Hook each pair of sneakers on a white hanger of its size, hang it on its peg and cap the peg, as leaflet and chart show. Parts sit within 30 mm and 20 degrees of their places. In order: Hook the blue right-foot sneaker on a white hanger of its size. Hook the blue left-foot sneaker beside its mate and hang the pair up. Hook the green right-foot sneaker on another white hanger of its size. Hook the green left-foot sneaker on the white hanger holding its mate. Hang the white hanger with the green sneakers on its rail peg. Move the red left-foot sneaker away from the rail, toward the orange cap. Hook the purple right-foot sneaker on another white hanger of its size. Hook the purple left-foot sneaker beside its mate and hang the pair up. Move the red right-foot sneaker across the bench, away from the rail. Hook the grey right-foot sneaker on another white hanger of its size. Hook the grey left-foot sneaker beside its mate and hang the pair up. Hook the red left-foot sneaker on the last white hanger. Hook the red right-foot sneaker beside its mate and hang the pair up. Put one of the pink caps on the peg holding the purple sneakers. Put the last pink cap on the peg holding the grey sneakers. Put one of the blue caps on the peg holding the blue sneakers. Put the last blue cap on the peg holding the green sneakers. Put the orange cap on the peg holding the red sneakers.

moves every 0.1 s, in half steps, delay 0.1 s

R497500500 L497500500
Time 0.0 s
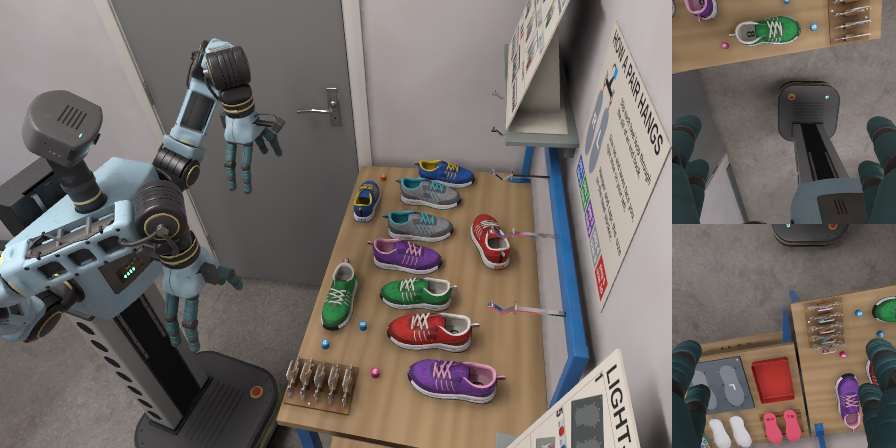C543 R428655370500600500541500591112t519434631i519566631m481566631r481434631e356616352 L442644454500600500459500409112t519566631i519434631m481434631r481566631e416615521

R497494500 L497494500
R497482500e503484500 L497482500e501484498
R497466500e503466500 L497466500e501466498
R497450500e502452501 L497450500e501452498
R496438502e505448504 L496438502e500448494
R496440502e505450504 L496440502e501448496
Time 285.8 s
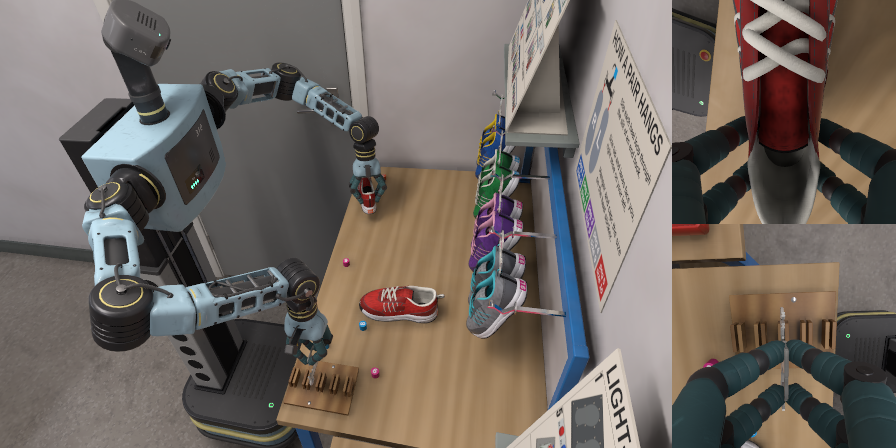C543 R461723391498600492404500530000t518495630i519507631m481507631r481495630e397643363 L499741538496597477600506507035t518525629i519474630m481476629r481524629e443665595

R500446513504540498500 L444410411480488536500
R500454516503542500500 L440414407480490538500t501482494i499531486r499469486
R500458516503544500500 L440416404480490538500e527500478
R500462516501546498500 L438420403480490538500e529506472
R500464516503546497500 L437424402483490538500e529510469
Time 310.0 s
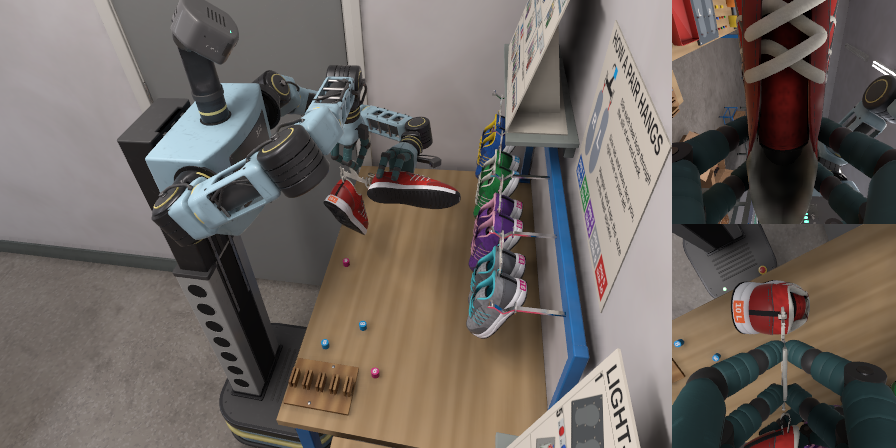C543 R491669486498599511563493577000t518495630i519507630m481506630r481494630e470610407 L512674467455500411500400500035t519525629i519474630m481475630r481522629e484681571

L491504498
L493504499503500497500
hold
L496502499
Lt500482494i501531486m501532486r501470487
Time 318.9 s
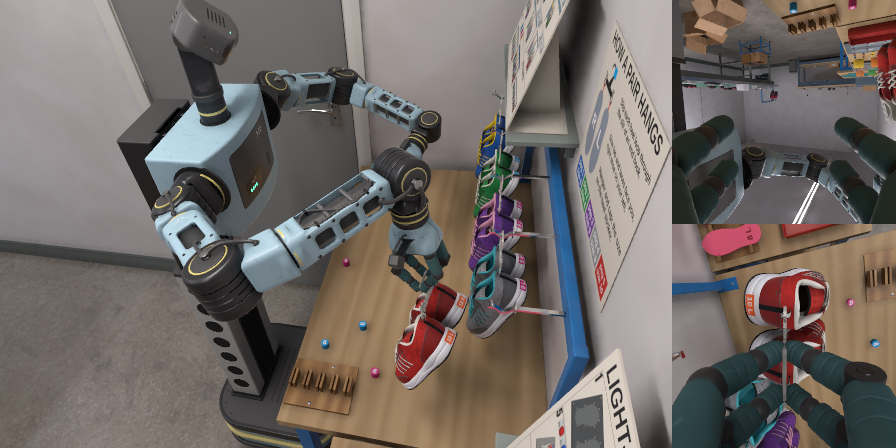C543 R522665385515598489410518540000t518495630i519506630m481506630r481494630e444627361 L512694491439525425577496436070t518543630i519457631m481457631r481544631e486666579

R538508477491476498500
R533506486493482496500
R524504494e518496513
R514502499e512494510
R506498500498498499500
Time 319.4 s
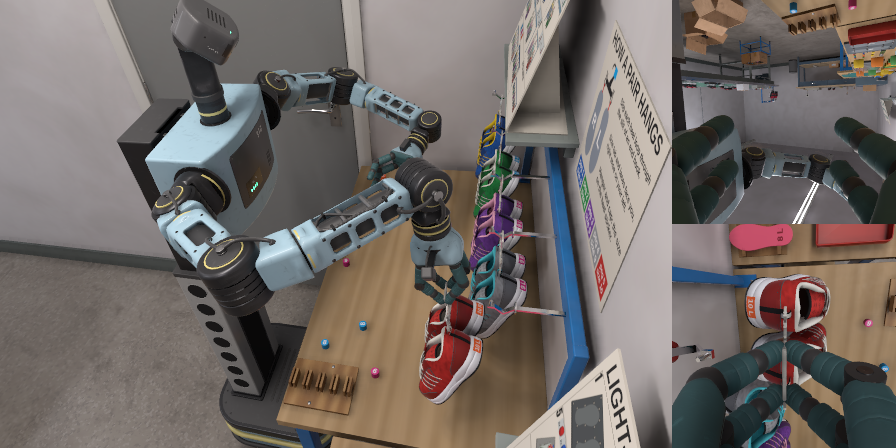C543 R530667380517598486405520525000t518495630i519506630m481506630r481494630e448628364 L512694492439525425577496436070t518543630i519457631m481457631r481544631e486666579

hold
hold
hold
hold
hold
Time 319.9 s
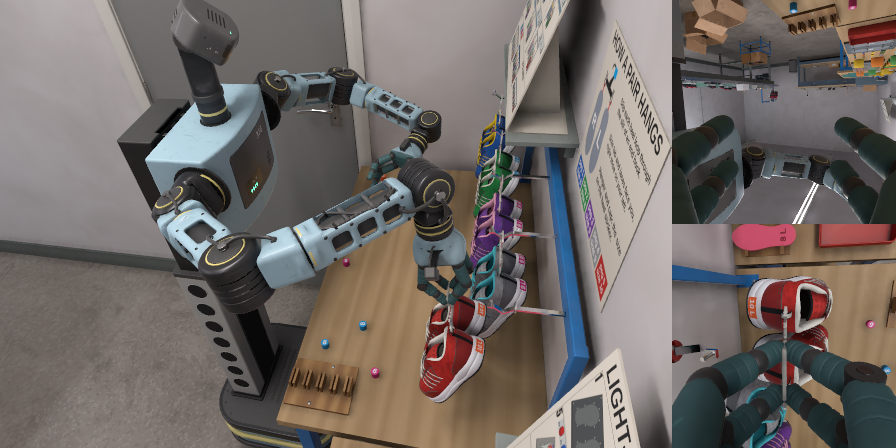C543 R530667380517598486405520524000t518495630i519506630m481506630r481494630e449627364 L512694492439525425577496436070t518543630i519457631m481457631r481544631e486666579

R497496503 L499500502
hold
hold
hold
R500498500496502499500
R504498498490502502500
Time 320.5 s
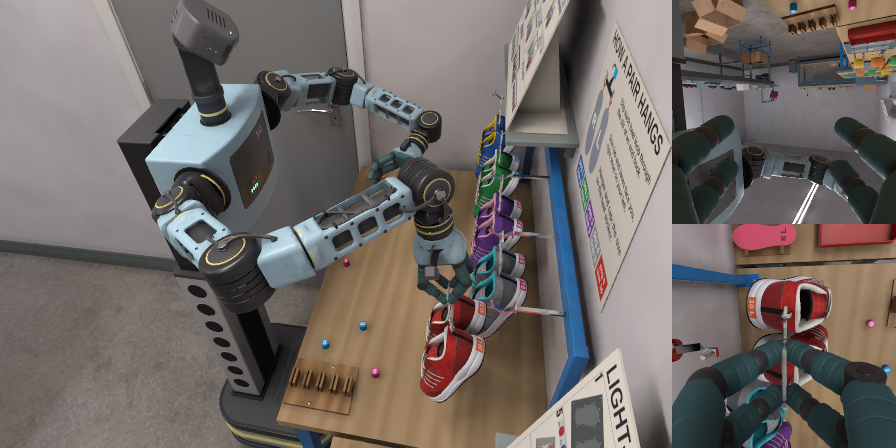C543 R531667380517598486405520524000t518495630i519506630m481506630r481494630e449627365 L512695492439525425577496436070t518543630i519457631m481457631r481544631e486666579

R511498493485502503500
R518500491480504504500
R528502489475504505500
R533504489474506506500
R537504487476506503500
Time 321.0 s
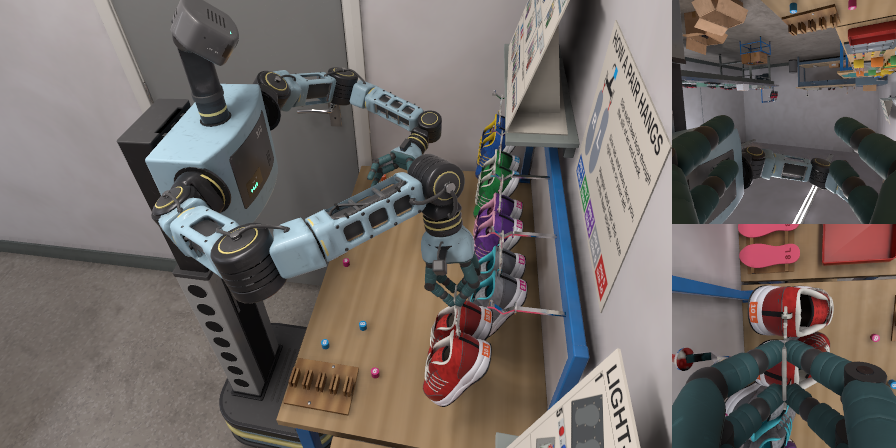C543 R534668378514596474405520524000t518495630i519506630m481506630r481494630e454626369 L512695492439525425577496436070t518543630i519457631m481457631r481544631e486666579

R539506488480504502500
R539504488
R537500490494500500500
R539498488
R537498490
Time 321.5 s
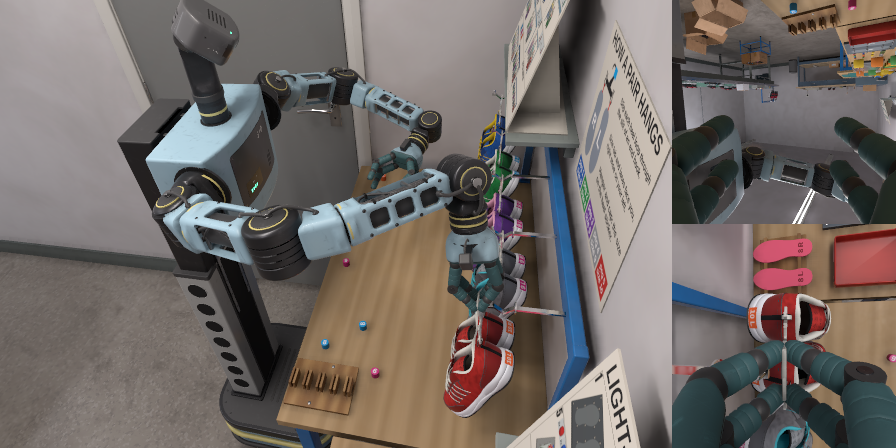C543 R543669375510592463405520524000t518495630i519506630m481506630r481494630e463626378 L512695492439525425577496436070t518543630i519457631m481457631r481544631e486666579

R529502493
R517506496500500497500
R508512496510498495500 L497498500
R504514495519496493500
R504516493528494492500
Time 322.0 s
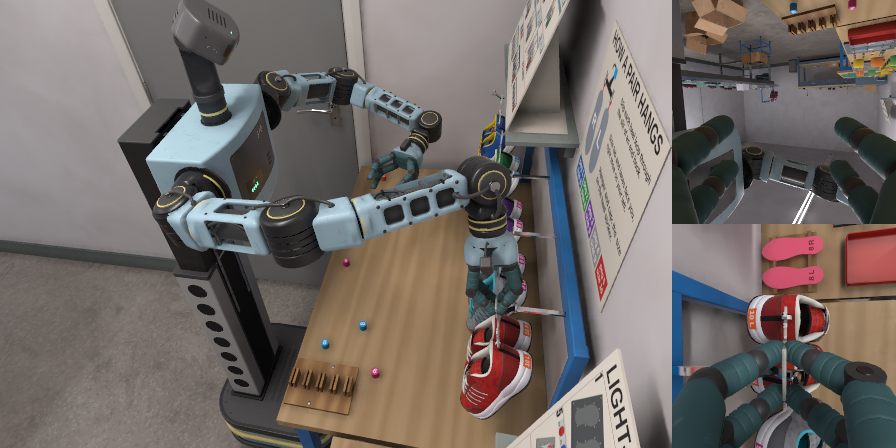C543 R550671374511593464405520525000t518494630i519506630m481506630r481494630e468628384 L513695492439525425577496436070t518543630i519457631m481457631r481544631e486666579

R505518491531492492500
R508516494528494492500
R508514496521496494500
R504506498
R501504498505498497500
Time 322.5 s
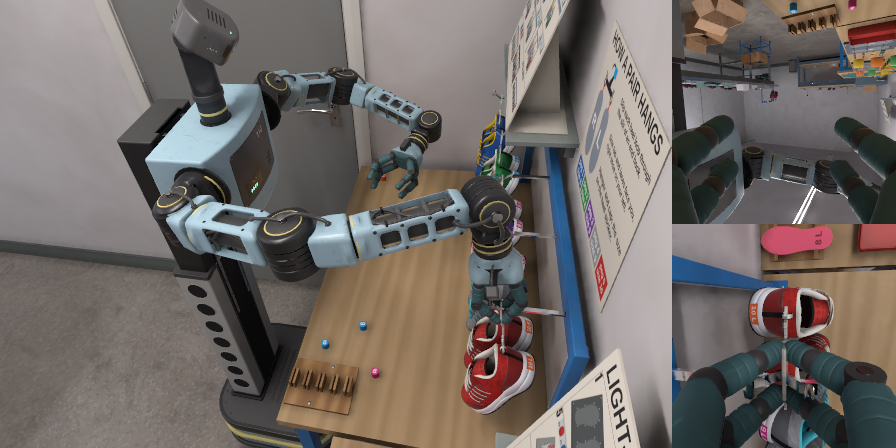C543 R552675373517597484405520524000t518494630i519506630m481507630r481494630e467631381 L512694492439525425577495436070t518543630i519457631m481457631r481544631e486666580

hold
hold
hold
hold
hold
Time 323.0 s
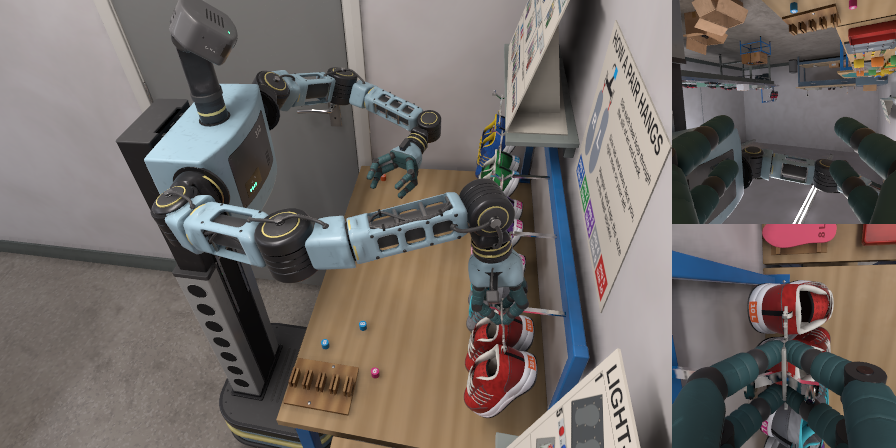C543 R552675373518597486405521524000t518494630i519506630m481507630r481494630e466632381 L512694492439525425577495436070t518543630i519457631m481457631r481544631e486667579

hold
hold
hold
Rt500526483i500461464
R501506498t500522486i500464471m500471481r500528482
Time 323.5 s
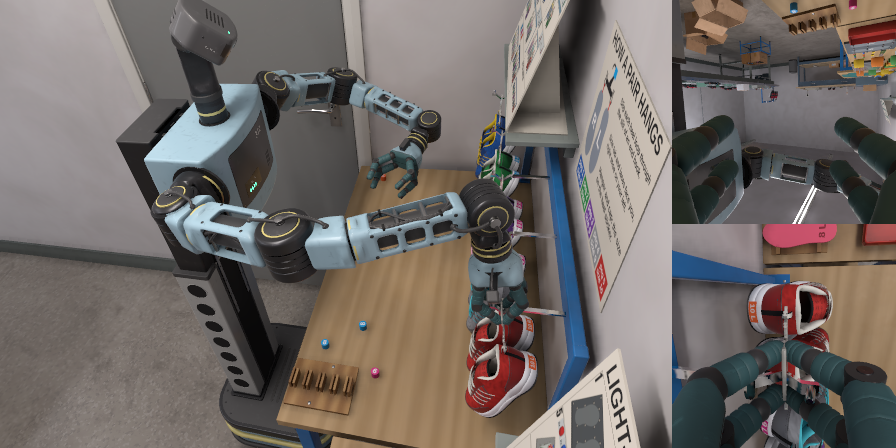C543 R552675373518597486405521523000t518494630i519506630m481507630r481494630e466632381 L512694492439525425577495436070t518543630i519457631m481457631r481544631e486667579

R500506500t500510496i500483491m500487494r500513494
R497506503t500499500i500501500m500501500r500499500
R498506506t500497500i500503500m500502500r500497500
Rt500496500i500505500m500504500r500495500
R496502505t500494499i500507500m500506499r500493499
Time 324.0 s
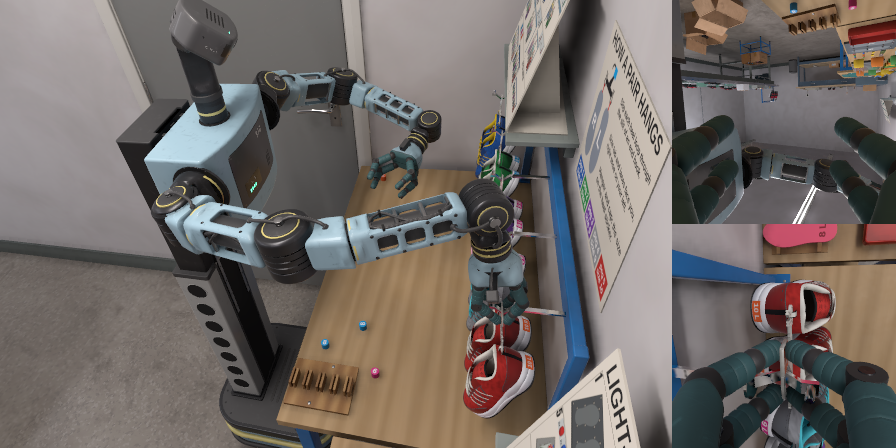C543 R552675373519597486405521524001t519491631i519508630m481509631r481492631e466632380 L512694492439525425577495436070t518543630i519457631m481457631r481544631e486667579

Rt500494500m500505500r500493500
Rt500494500i500503500m500503500r500494500
Rt500495501i500501501r500498501
hold
hold
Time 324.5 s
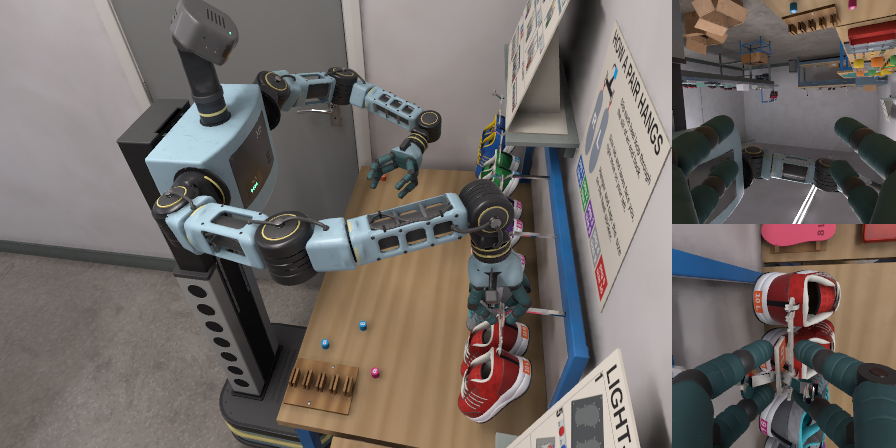C543 R552675373518597486405521524014t519484631i519514630m481514631r481485631e466632380 L512694492439525425577495436070t518543630i519457631m481457631r481544631e486666579

Rr500501500
Lt500498501i500502501m500502501
R495494503t499500500 L494502500498500499500t500487501i500513501m500513501r500489500
R493484505e499486504 L488506498497502495500i500512500m500512500
R488470508500502500500t499501500 L480516496492506488500t500489500i500511500m500511500r500489500
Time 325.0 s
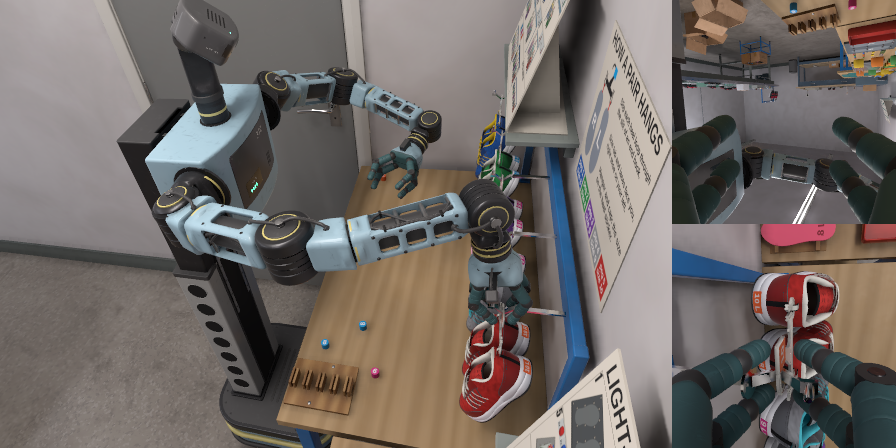C543 R552675374518597486405521524015t519483631i519515631m481514631r481485631e466632380 L512695492439525425577495436063t518539631i519460632m481460631r481542631e486666579

R483456514500508497500 L470524495487510481500r500495500
R475456521502518491500t500501501 L463534497482516472500i500504500m500504500r500495500
R470464527504528485500t500501500 L459540496476520464500t500496499i500505499m500505499r500495499
R468476528508536481500t501501500 L460544495471522457500t500499500i500501500m500501500r500496500
R468484531511542478500 L463542495467524456500r500498500
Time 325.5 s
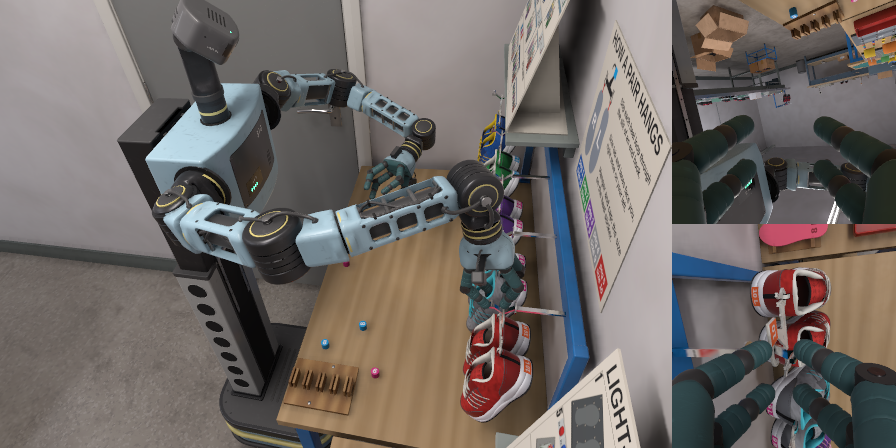C543 R549668377521597485409525533014t518484631i519515631m481514631r481485631e462628376 L506701491437527427568476431040t518528631i519472631m481472631r481530631e484669580

R470494532514546475500 L466540497467526456500i500499500m500499500
R470502532515548476500 L469538500468526457500
R471508531518550476500 L472536499468524457500
R473514529522550477500 L474534499468524457500
R474518528525550477500e470510474 L476532501467524459500
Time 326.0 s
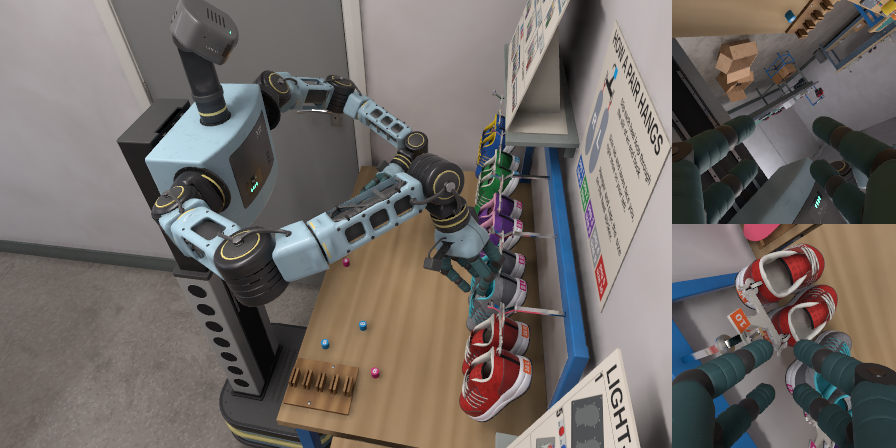C543 R543666384534593484433536565013t519485631i519515631m481514631r481485631e453628367 L499710491433531432540439432039t518528631i519472631m481472631r481528631e482673579

R472522526528550476500t500499500i500501500m500501500r500499500 L477530499467524459500
R472526524528550476500t500487500i500513500m500513500r500487500 L477528499467524462500
R471530522531550479500m500514500 L479526497467524462500
R471534522534550479500m500511500 L480526499469524463500
R472538521535550480500 L480524499469522463500
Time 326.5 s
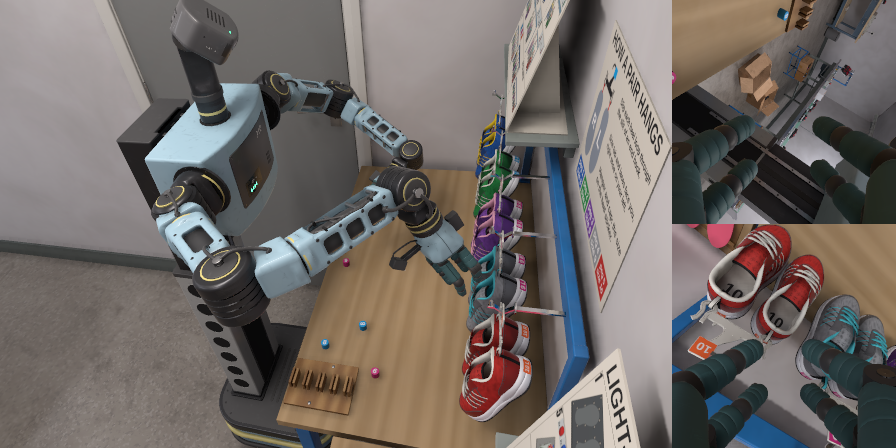C543 R538672390546588487470529591031t519475631i519523632m481523631r481477631e445632361 L494717490431535437505415448039t518528631i519472631m481472631r481528631e481676578

R470540519537550481500i500502500 L480524499469522463500e498504499
R470542519541552482500r500499500 L482524500469522463500
R469544518543552484500 L483522499470522464500
R470546517544552485500 L483522499469522466500
R470548514546552486500 L483520499470522467500
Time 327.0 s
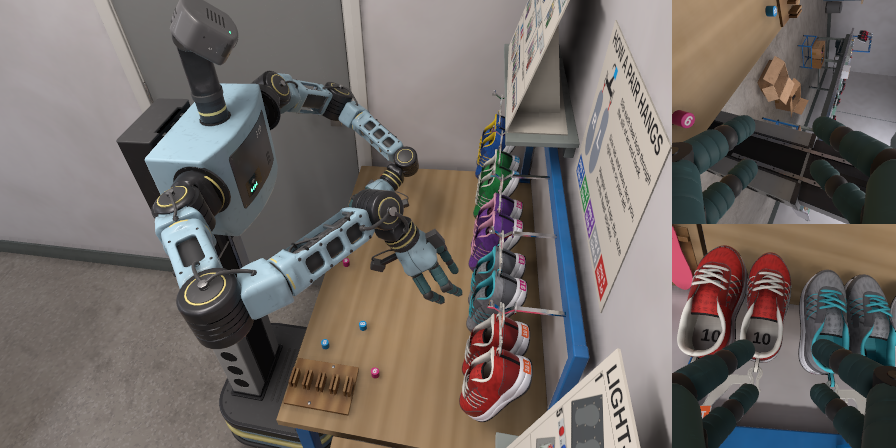C543 R532681395554583492512502599039t519472631i519527631m481528631r481472631e438638356 L490723490431539440472408472039t518528631i519472631m481472631r481528631e480678578

R468550513549552489500e469524487 L483520499470520467500
R467552511549552492500e466518487 L484520500472520468500
R465554510551552493500e468522488 L484520500472518468500e494506500
R465556510551552493500 L484518500473518470500e492510501
R467556508551552496500 L486516498473518470500e492508501
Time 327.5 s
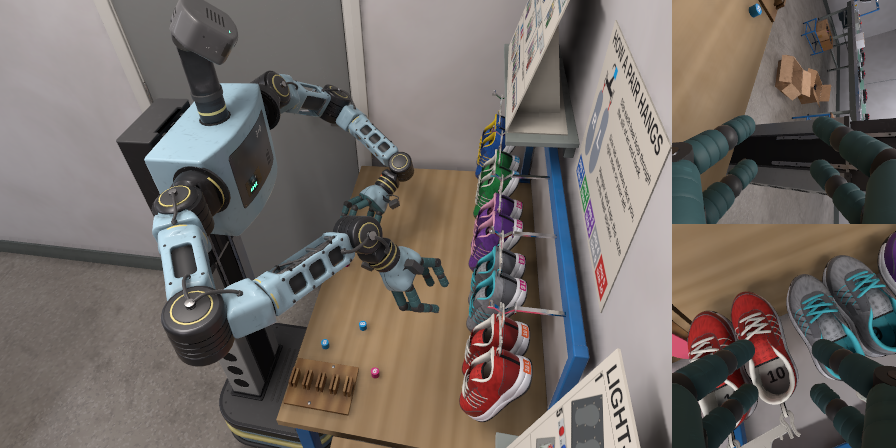C543 R525692398560580498549465580039t519472631i519527631m481528631r481472631e431643353 L487728490431543441447415500039t518528631i519472631m481472631r481528631e478680578

R466558506552552497500 L484518497473518470500
R466558506554552498500 L487516497473518470500
R465560504552554500500 L486516498475518471500
R465560504552554500500 L486516498476518472500
R465560504551552501500 L486516498478516473500
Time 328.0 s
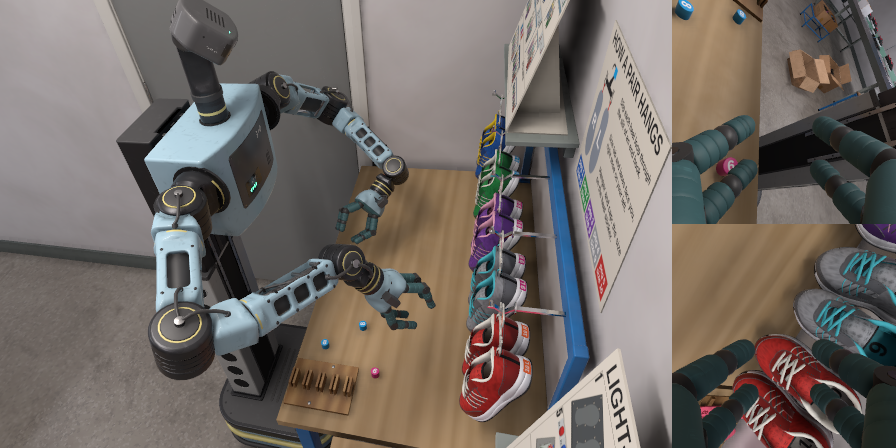C543 R518706399562578505572440534039t519472631i519527631m481528631r481472631e423649352 L484732489434546441431432525039t518528631i519472631m481472631r481528631e476681579

R465560501551550501500 L488516498478516473500
R465558501553550503500 L488516498479516475500
R464558499551550504500 L488514498479516475500
R464558499550548506500 L488514498481514476500
R466558497549548505500 L488514498481514476500
